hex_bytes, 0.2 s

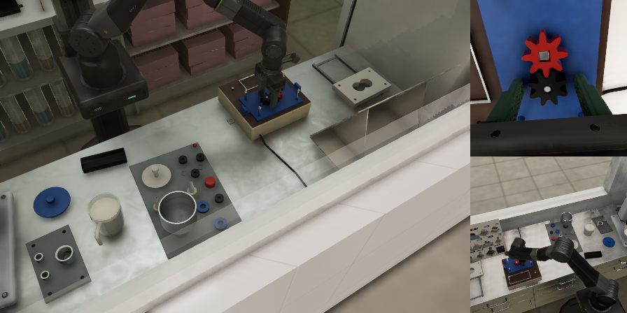R 142 1003 1016, -1 100 0, 52 0 -85, 61. Base. Camera 1099, 3 80 60, 100 -3 0

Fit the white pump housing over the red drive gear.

8057FF70D80080080072F800800800
